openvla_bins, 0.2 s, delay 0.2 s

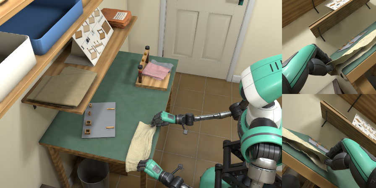R 78 190 1652, -77 45 45, -63 -59 -50, 0, tips 15 40 125, 23 49 125, 4 47 126, -12 47 122, -28 49 109. L 4 381 1441, -64 18 75, 51 82 24, 0, tips 15 -39 125, 21 -50 126, 5 -49 126, -12 -47 122, -28 -49 110. Base. Camera 1286, 0 -74 -67

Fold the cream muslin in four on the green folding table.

127 127 127 128 128 128 56 126 108 132 128 145 130 128 145 130 127 138 128 128 139 128 127 127 129 128 128 128 52 127 149 131 129 115 129 128 114 128 129 117 127 128 116 127 128 128 128
